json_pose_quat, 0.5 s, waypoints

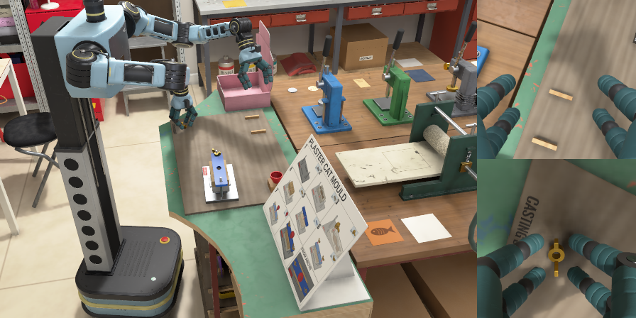R 281 147 882, 0 0 -100, 77 64 -1, 22, tips 19 -19 131, 19 19 131, -19 19 131, -19 -19 131. L 583 146 1068, 32 -48 -82, -83 -56 0, 75, tips 19 46 131, 19 -45 131, -19 -45 131, -19 45 131. Base. Camera 673 -1583 1903, -8 82 -57, 100 8 -2
{"right": {"position": [0.281, 0.147, 0.882], "rotation": [0.001, -0.427, -0.904, 0.003], "gripper": 0.022, "thumb": [0.019, -0.019, 0.131], "index": [0.019, 0.019, 0.131], "middle": [-0.019, 0.019, 0.131], "ring": [-0.019, -0.019, 0.131]}, "left": {"position": [0.583, 0.146, 1.068], "rotation": [0.142, 0.842, -0.447, 0.266], "gripper": 0.075, "thumb": [0.019, 0.046, 0.131], "index": [0.019, -0.045, 0.131], "middle": [-0.019, -0.045, 0.131], "ring": [-0.019, 0.045, 0.131]}, "base": [0.000, 0.000, 0.000]}

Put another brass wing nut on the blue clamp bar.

{"right": {"position": [0.281, 0.146, 0.880], "rotation": [0.000, -0.425, -0.905, 0.001], "gripper": 0.010, "thumb": [0.019, -0.012, 0.131], "index": [0.019, 0.015, 0.131], "middle": [-0.019, 0.013, 0.131], "ring": [-0.019, -0.015, 0.131]}, "left": {"middle": [-0.019, -0.046, 0.131]}, "base": [0.000, 0.001, -0.001]}
